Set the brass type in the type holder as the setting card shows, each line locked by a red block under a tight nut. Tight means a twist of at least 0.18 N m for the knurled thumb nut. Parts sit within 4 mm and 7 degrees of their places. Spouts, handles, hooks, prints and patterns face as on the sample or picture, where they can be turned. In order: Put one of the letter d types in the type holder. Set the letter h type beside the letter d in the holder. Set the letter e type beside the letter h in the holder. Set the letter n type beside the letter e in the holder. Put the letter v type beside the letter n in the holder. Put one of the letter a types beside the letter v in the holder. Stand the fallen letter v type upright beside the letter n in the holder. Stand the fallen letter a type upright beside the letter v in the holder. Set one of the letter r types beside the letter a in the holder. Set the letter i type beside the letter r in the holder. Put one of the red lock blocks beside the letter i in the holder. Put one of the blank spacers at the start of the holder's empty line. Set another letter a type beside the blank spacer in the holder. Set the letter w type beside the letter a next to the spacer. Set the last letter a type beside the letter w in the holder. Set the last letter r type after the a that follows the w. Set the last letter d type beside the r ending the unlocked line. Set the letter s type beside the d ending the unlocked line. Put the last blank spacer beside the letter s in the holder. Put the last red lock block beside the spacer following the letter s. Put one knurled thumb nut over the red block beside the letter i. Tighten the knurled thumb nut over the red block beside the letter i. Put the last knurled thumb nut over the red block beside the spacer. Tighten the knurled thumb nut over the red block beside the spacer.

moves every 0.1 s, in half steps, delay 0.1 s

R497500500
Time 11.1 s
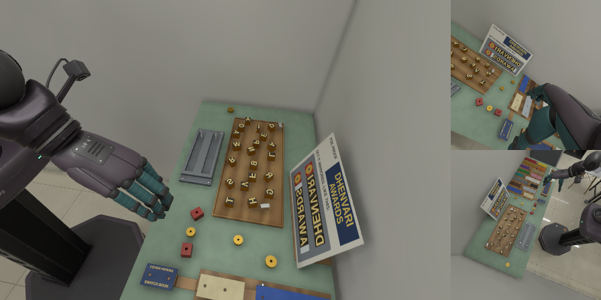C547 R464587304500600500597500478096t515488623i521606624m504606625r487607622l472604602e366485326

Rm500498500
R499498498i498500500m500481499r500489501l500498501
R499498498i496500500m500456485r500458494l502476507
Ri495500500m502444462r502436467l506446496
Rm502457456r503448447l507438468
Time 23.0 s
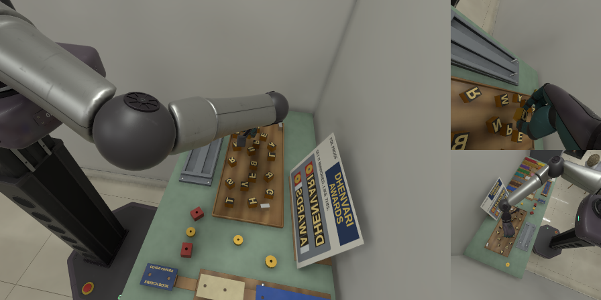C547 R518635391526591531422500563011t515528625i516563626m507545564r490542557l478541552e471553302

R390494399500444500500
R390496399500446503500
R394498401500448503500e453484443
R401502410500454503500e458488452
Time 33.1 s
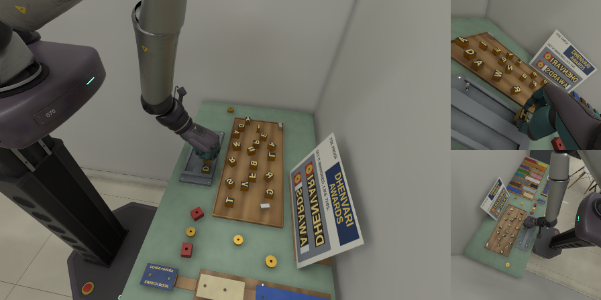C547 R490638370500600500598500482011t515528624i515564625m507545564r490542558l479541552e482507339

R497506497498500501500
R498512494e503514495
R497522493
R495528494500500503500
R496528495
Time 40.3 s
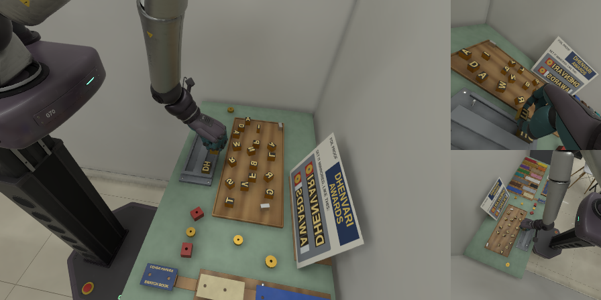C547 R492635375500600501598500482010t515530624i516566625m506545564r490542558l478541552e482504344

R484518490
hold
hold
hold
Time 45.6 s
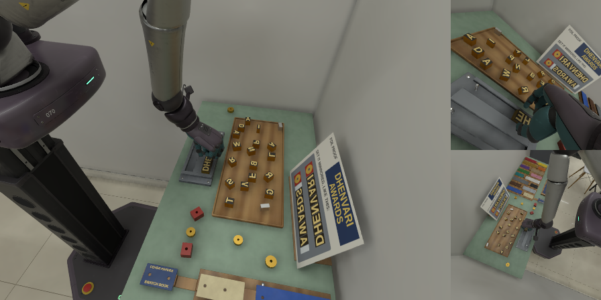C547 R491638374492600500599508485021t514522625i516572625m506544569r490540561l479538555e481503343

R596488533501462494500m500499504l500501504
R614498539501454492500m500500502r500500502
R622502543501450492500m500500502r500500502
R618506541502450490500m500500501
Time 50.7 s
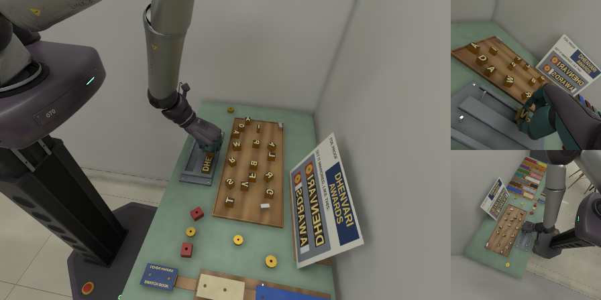C547 R491641379501600500598499483010t515529624i515565626m507544565r490541558l479541552e485513347

R497520497
R498514494
R497508497
hold
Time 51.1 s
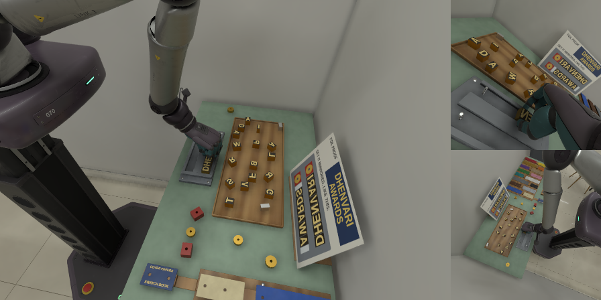C547 R491645378501600500598499483010t515529624i515565626m507544565r490541558l479541552e485516347

hold
hold
R499500498t500504499i500496499
R499498498t501500500i500499500
Rt500498500i500502500
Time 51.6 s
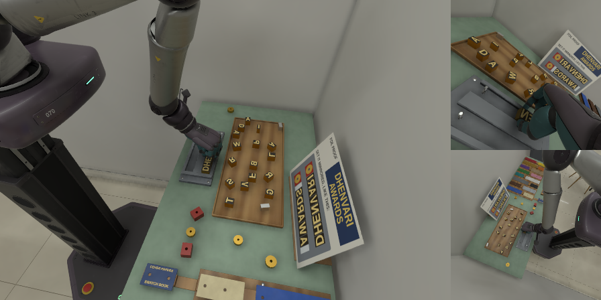C547 R491645378501600500598499483011t515529624i515565626m507544565r490541558l479541552e485516347

R497496497t500499500i500501500
R496486498t500498500i500503500
R499472498t500497500i500503500
R505458493
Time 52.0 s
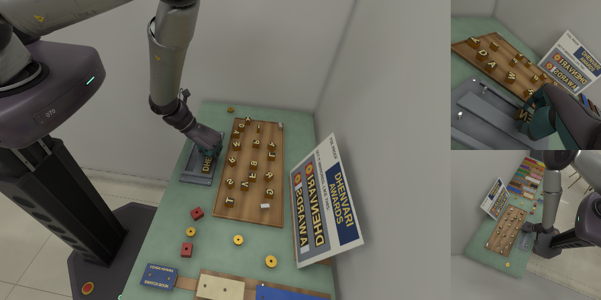C547 R491643378501600500598499483015t515526624i515568626m507544565r490541558l479541552e485514347

R515452483m500499504r500500502l500499502
R531462462500498500500m500500506r500499504l500499504
R550476441500496500500m500500506l500499503
R571490419500492500500m500500505
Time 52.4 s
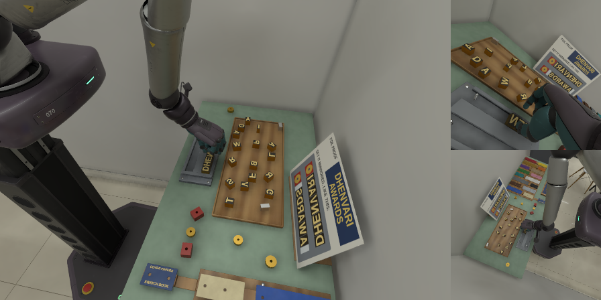C547 R495637374501600499599499484017t515525624i515570626m507544570r490540561l478540555e482506342

R584498406501490502500r500500502l500500502
R589502400501490502500r500500502e479484420
R587504401500492500500m500500502r500500502
R576508413500492500500r500500502l500500502
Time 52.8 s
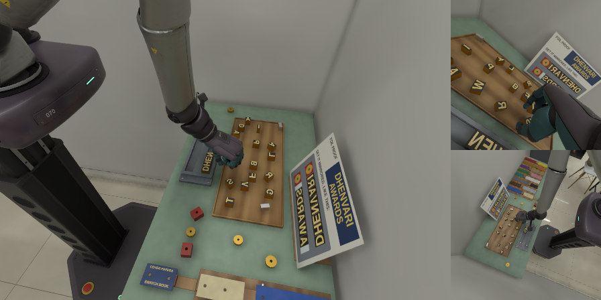C547 R508637361500600500599500488017t515524624i515570626m507543573r490540563l478540557e480503334

R562512427r500500502
R541520452r500500502
R523524471
R508520488r500500501l501499501
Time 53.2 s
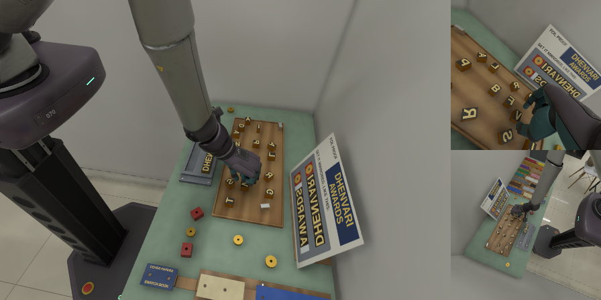C547 R518640349500600500600500491017t515524624i515570626m507543574r490540565l478540559e478505324

hold
hold
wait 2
R497506500
R498516501
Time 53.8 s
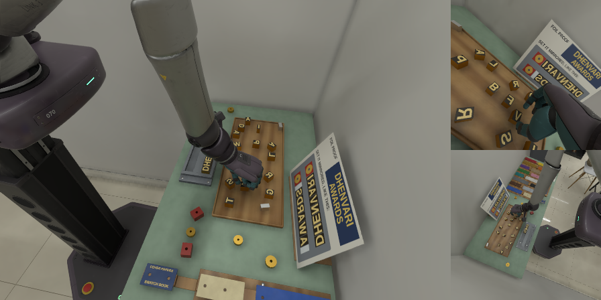C547 R519642349500600500600500491017t515524624i515570626m507543574r490540566l479539560e479507324

R498524501
R497526500t500505500i500494500
R497520500
R499514498t500505500i500494500
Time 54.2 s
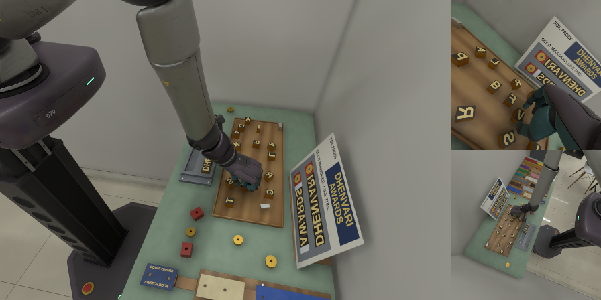C547 R519646349500600500600500491014t515526625i515567626m507543574r490540566l479539560e480510324

Rt500499500i500496500
Rt500504499i500494499r500500499
Rt500508498i501492497m500500497r500500497l500500497
R497498500
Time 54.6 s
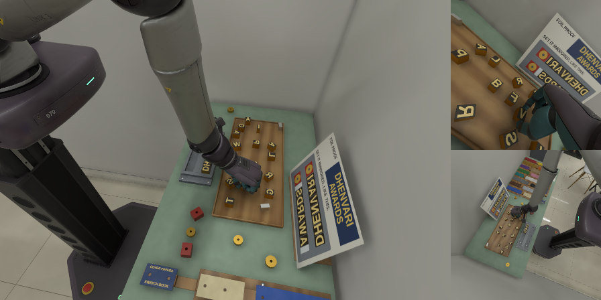C547 R519647349500600500600500491012t515527625i515564626m507543574r490540566l479539559e480512324

R497488500t500510498i501492498m500500497r500500497l501500497
R497474500m500500497r500500497l501501498
R497454500t501509498m500500497r500500497l501501498
R494442505m500500497r500500497l500500498
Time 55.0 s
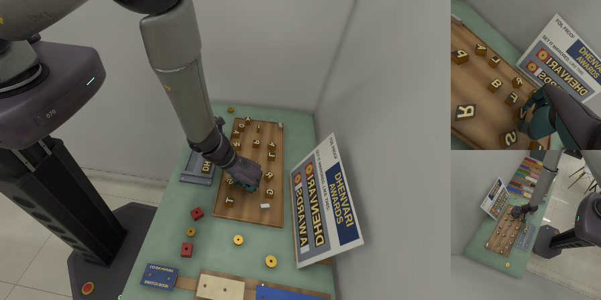C547 R519645349500600500600500491010t515529624i515564626m507544570r490540562l479540556e480508324

R484442518m500500497r500500497l500500498
R469454535500502500500
R451470560500504500500m500500497r500501498l500501498e500474538
R436480580500506500500
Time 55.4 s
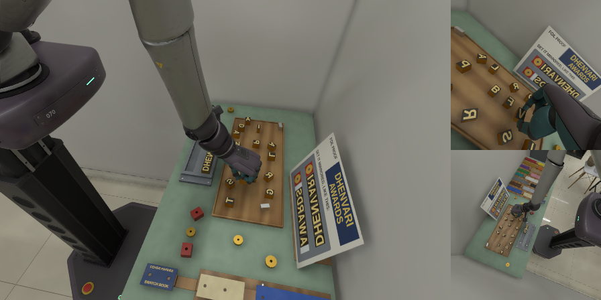C547 R516637352500600500600500490010t515529624i515564626m507544567r490540559l479540553e478501328

R425486594500508500500
R420488601500508500500m500501499r499502499l500501500
R417492601501508502500
R420496595501508502500
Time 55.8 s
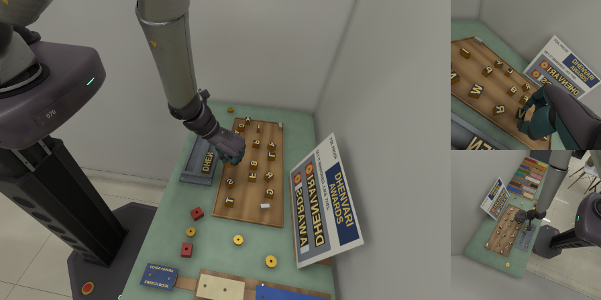C547 R504634368500600500599500486011t515529624i515564626m507544565r490542557l478541552e480501340

R432502581
R445506565500504500500
R463514543e512532537
R478520523500502500500e510532522
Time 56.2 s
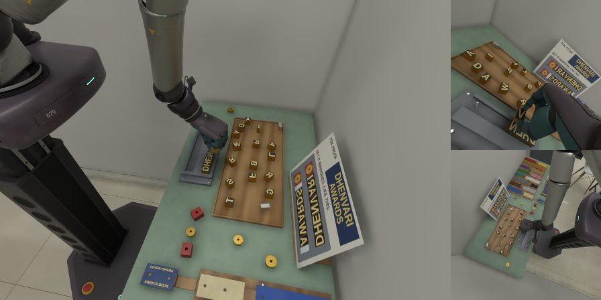C547 R494635381500600500599500483011t515529624i515564626m507545564r490542557l478541552e482504350

R492516509e508526509
Re504514502
R497502500
hold
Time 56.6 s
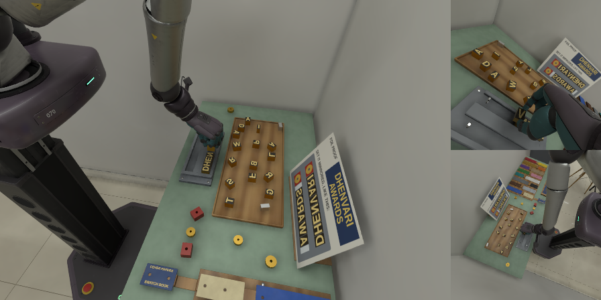C547 R492637383500600500598500482011t515529624i515564626m507545564r490542557l478541552e483507351

hold
hold
R498504494503502497500
R498510491506506495500
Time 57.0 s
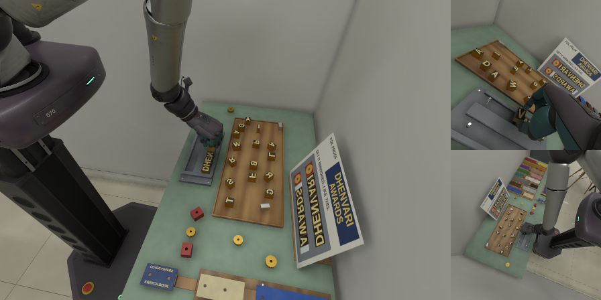C547 R492638383500600501598500482011t515529624i515564626m507545564r490542557l478541552e483508350

R497520490506506495500
R497526493506504495500
R498530494503502497500
R498530494
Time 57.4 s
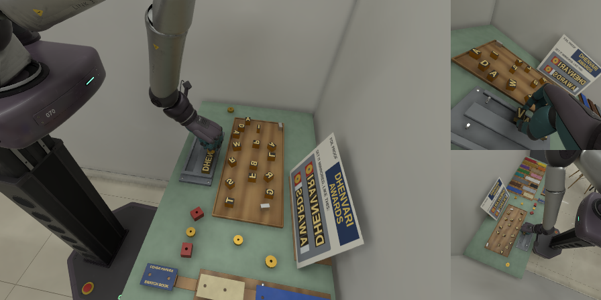C547 R492641382503600504598498480011t516528624i515564626m507545564r490542557l478541552e485513349

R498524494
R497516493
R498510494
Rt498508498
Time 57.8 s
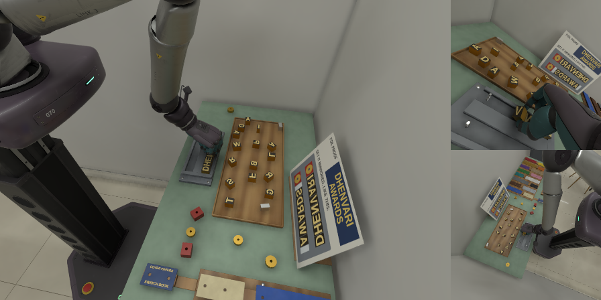C547 R492644382503600504598498480011t516528625i515564626m507545564r490542557l478541552e485516349

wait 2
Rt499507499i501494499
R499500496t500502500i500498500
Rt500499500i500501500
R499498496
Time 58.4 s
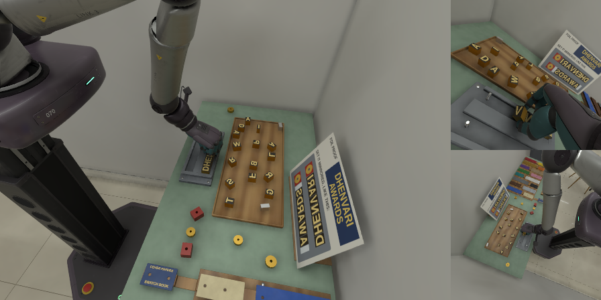C547 R492645382503600504598498480012t515527625i515564626m507545564r490542557l478541552e485516349

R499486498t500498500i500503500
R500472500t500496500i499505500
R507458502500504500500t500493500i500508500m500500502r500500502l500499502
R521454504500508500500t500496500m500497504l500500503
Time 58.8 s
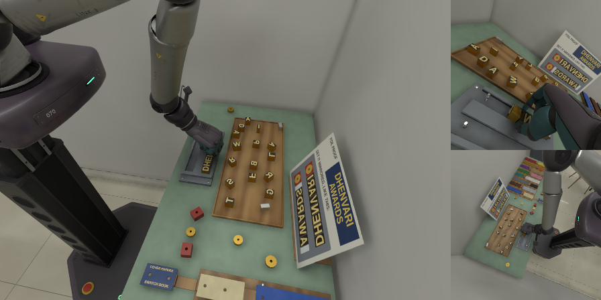C547 R492642381503600504598498479017t515524625i515567626m507545564r490542557l478541552e485512349

R552462510498520501500t500499500m500498505r500498506l500498505
R582474516498530501500i500501500m499499507l500499503
R609486523498542501500m499501506r500500503e498494523
R625494525498548501500r500500502l501500502
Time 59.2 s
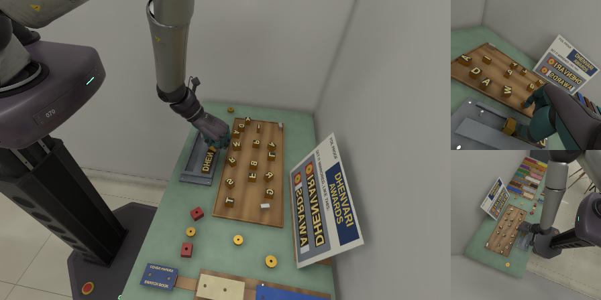C547 R501637383503600503595498468021t515521625i515572626m506543571r490541563l478540557e483507351

R634498528498554501500r500500502
R635500527498554504500
R634504528498554504500r500500502
R629506526500552503500r500499501l500499501
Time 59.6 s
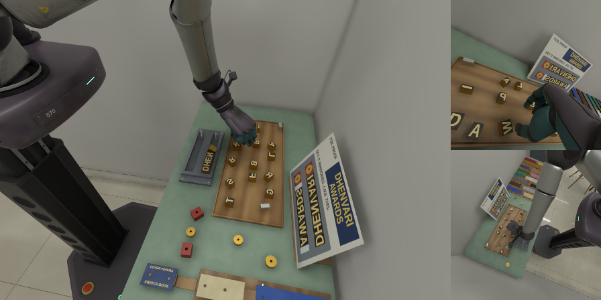C547 R523637388502600501581499442021t515522625i515572626m506543574r490541565l479540559e484512356

R616510522498546501500
R596512517498538501500
R564518510500524500500
R537522504500514500500
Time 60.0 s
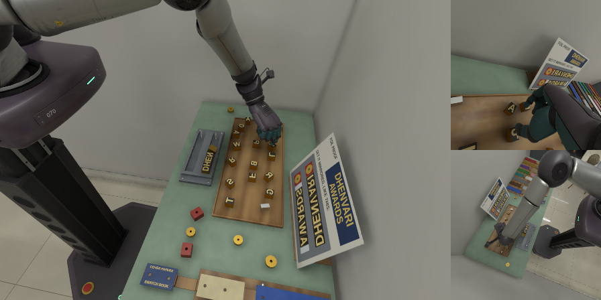C547 R542639391500600500564500423021t515522625i515572626m506543574r490540566l478539560e486525362

R514518501
hold
hold
hold
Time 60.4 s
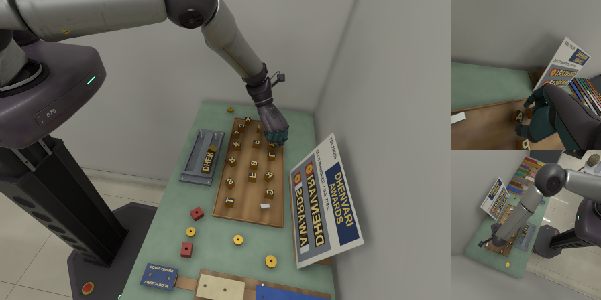C547 R545642392500600500561500421021t515522625i515572626m506543574r490540566l478539560e486528363

R499506496
R499516496502500499500
R499524496
R499526498t500507500i500493500
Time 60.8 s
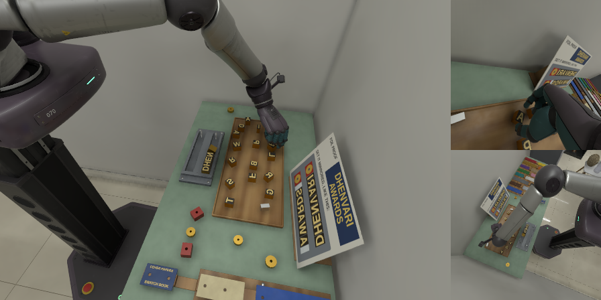C547 R546644392500600500561500421021t515522625i515572626m506543574r490540566l478539560e486530363

R499520498
R497514500i500493499
Rt499506499i500493499
Rt499503500i500494500
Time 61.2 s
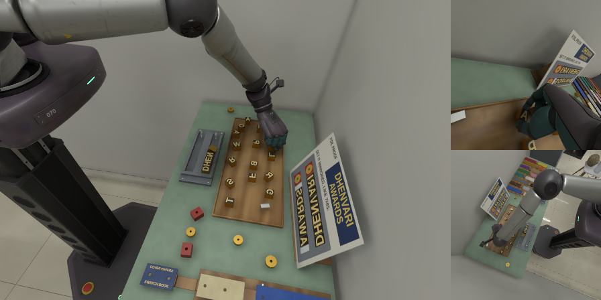C547 R546647392500600500561500421012t515528625i515566625m506543574r490540566l478539560e486533364

Rt500504499i500496499
Rt501508498i501492498m500500497r500500497l501501498
hold
R499496498t501510498i501491498m500500497r500500497l501501497
R499484498m500500497r500500497l501500497
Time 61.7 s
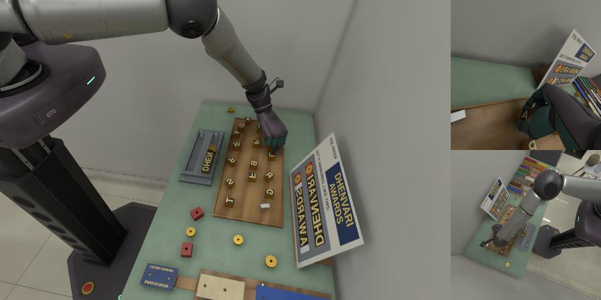C547 R546647392500600500561500421010t515529625i515564626m506544571r490540563l479540557e486533364

R499470498t501509498m500500497r500500497
R494450499m500500497r500500497l500500498
R486438499499496498500m500500497r500501497l500500498
R462440497499486498500
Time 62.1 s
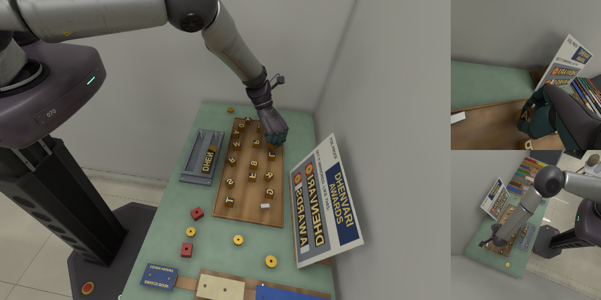C547 R545641392500600500562500421010t515529625i515565626m506544568r490540560l479540554e486527362

R434456494500474500500m500500497l500501498
R398472492500462500500
R374480491500452500500m500501498r500501499
R359486491500444500500e484426477
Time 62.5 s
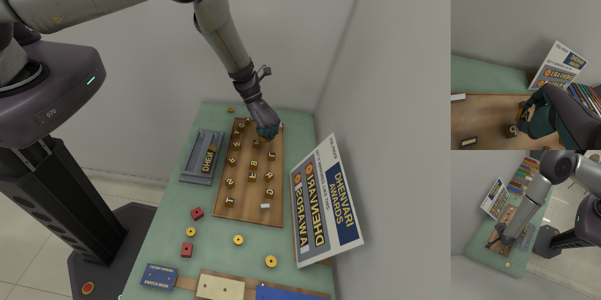C547 R532635391501600500575499434010t515529625i515565626m506544565r490541558l478541553e484514359

R353488490500440500500e483436483
R350494490500440503500e488456482
R355496489500442503500
R370500492500450503500
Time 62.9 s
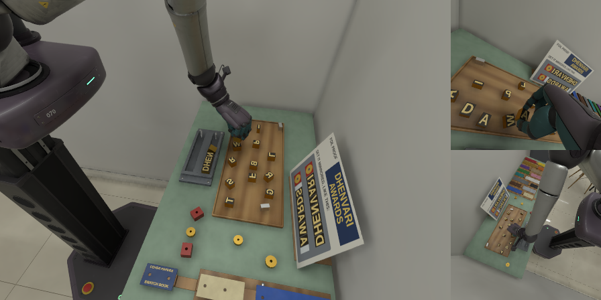C547 R508634390501600500593499462011t515529625i515565626m506545564r490541558l478541553e482505356

R393506494500458500500
R427514495500472500500
R455522498500484500500
R479518499
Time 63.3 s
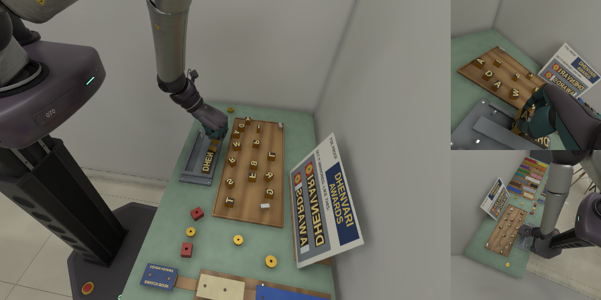C547 R494636389501600500598499481011t515529625i515565626m506545564r490541558l478541553e482506356

hold
hold
hold
R496506498500498500500
R493514498
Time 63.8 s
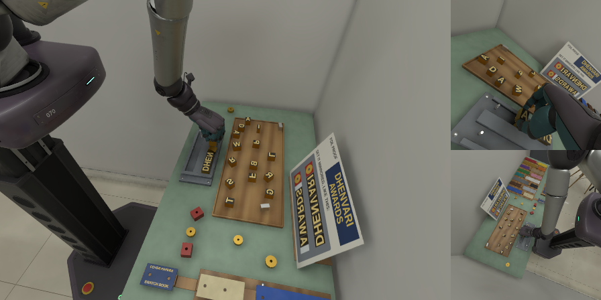C547 R493638389501600500598499482011t515529625i515565626m506545564r490541558l478541553e483508356

R493524498500496500500
R495528497
R495532497
R495530497
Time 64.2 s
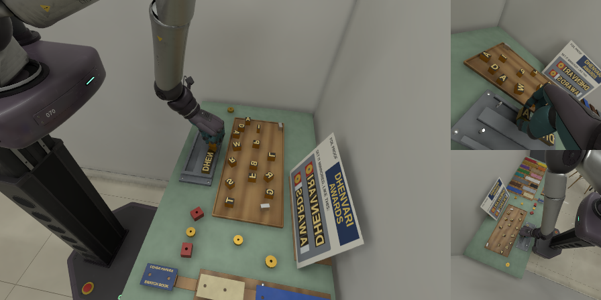C547 R493641389501600500599499483010t516530625i515565626m506545564r490541558l478541553e484511357

R495524497
R497516497
hold
R496508495
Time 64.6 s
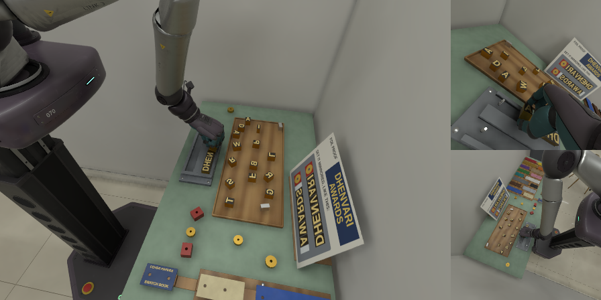C547 R493645389501600500599499484006t516532624i515562625m506545564r490541558l478541553e485514357

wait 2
R497500497t500504499i501496499r500501500
R497498497t500501500i500499500
Rt500499500i500501500r500499500
R499496498r500499500
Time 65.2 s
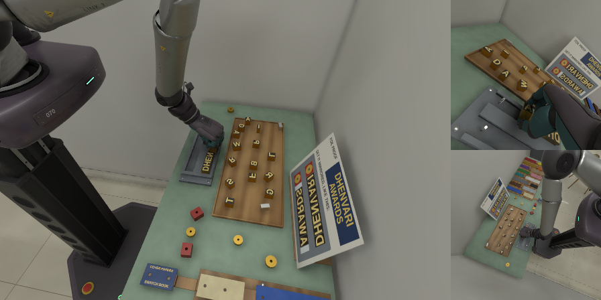C547 R493645389501600500599499484006t516532624i516561625m506545564r490542558l478541553e485515357

R499486498t500497500i500503500
R499472498499502498500t500495500i500505500
R500458497499506498500t500490500i500510500m500501503r500500503l500500502
R505452493500512500500t499492500i499508500m500499507r500499504
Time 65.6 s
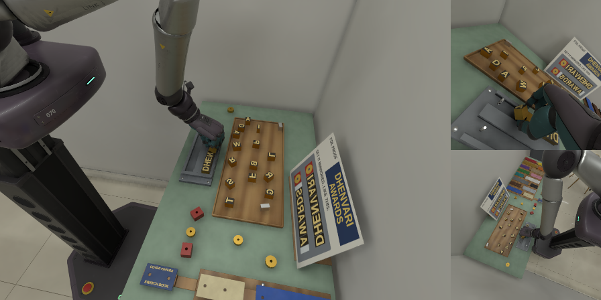C547 R493643388501600499599499483012t516528624i516565625m506545564r490541558l478541553e484512357

R516458485500526500500m500498508l500499505
R527470473501542502500t500499500m500499506e493476482
R543484460500562500500m500499503r500500502l501499504e499494480
R553494452501578502500m500500502r500500502
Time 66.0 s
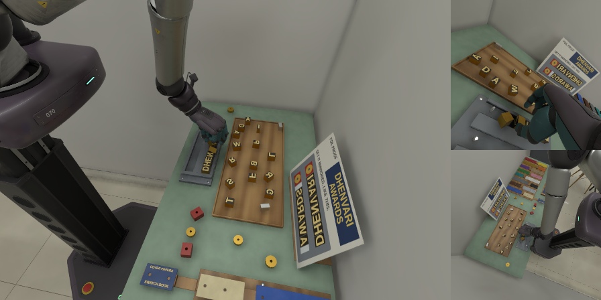C547 R496636386500600499595499467021t515522624i515572625m506543572r490540562l478540557e483507355

R560502447500586500500
R558508448501584502500r500500502l500500501
R547514457500572500500r500500502
R536518465500558500500
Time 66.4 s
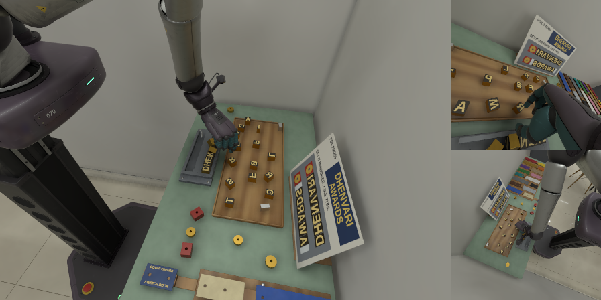C547 R506637378500600500570500428021t515522624i515572625m506543574r491540564l479539559e484510351

R521524478500538500500
R510526487
R503520495500508500500
hold
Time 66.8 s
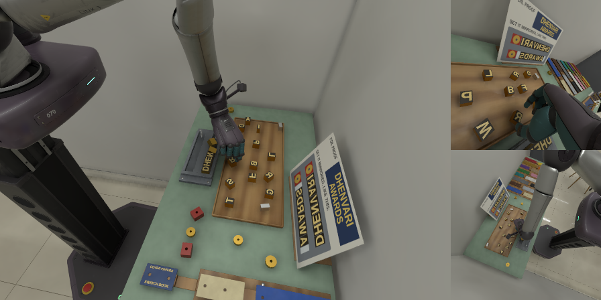C547 R510641374500600500553500415021t515522624i515572625m506543574r491540565l479539559e485515351

hold
hold
hold
R496508498
R496516498
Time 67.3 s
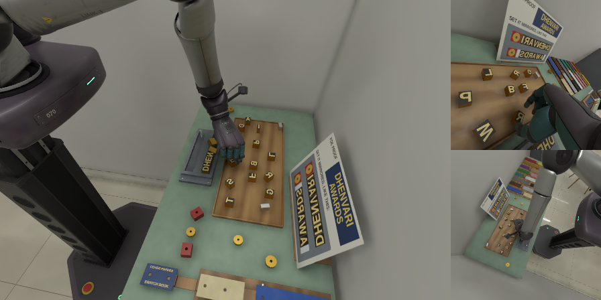C547 R510642374500600500552500415021t515522624i515572625m506543574r491540565l479539559e485515351

R497524497502500499500
R499524498t500504500i500496500
R499520498
R499514498t500504500i500495500
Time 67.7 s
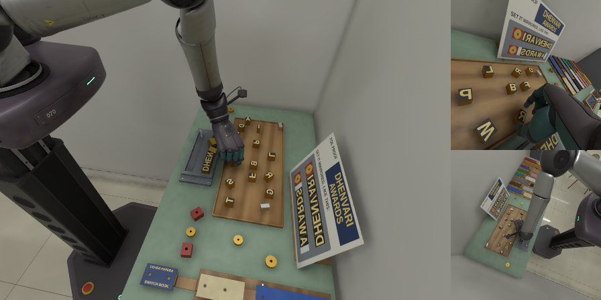C547 R510646374500600500552500415018t515524624i515571625m506543574r491540565l479539559e486519352

Rt499504500i500495500
Ri500495500
Rt500503500i500495500
Rt500501500i500495500
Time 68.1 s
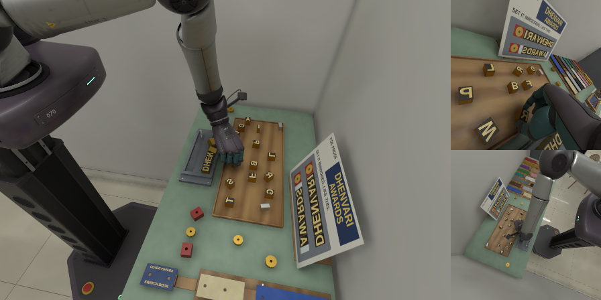C547 R510647374500600500552500415012t515528624i515566625m506543574r491540565l479539559e486519352

Rt501503499i501497499
R497496500t501507498i501494498m500500497r500500498l500500497
R497486500r500500497
R497470500t501508498i501493498m500500497l501500497
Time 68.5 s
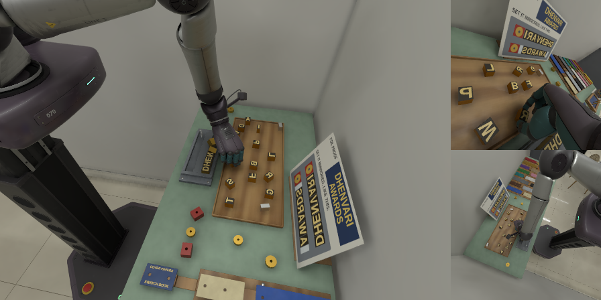C547 R510647374500600500552500415011t515528624i515564625m507543572r491540564l479539557e486519352

R497450500500498500500t500507499m500500497r500500497l501501498
R494438502500494500500m500500497r500500497l501501498
R487440513500480500500m500500497l500500498
R477452526500464500500m500500497r499500497l500500498
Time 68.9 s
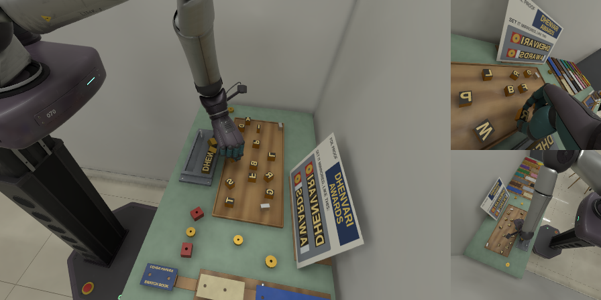C547 R509638375500600500555500417010t515528624i516564625m507543568r491540561l479540555e484512351

R461468547500442500500e490466516
R448478563500424500500
R440484575500414500500m500501498r500501499l500501499
R437490574500414500500
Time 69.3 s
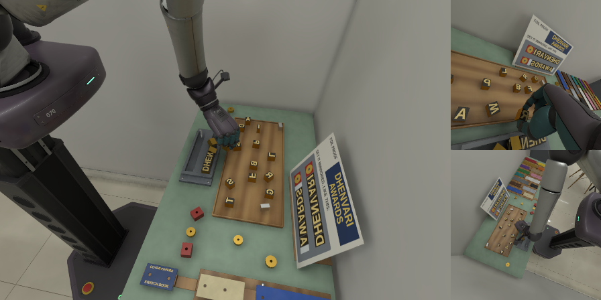C547 R502634384500600500582500443011t515528624i516564625m507543566r490540559l479540553e483506354

R445498565502424499500
R455508549502438499500
R471518531502458499500t501507498r500502499l500500499
R483524517500476500500
